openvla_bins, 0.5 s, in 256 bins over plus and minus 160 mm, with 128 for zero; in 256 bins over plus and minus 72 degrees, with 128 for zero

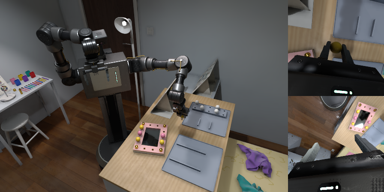R -273 -89 1087, 6 81 59, 96 -21 18, 110. L 294 151 1405, 27 51 81, 85 27 -46, 33. Base. Camera 1100, -6 -81 -59

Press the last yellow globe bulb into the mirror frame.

128 128 128 128 128 128 255 45 158 109 131 109 111 54 128 128 128
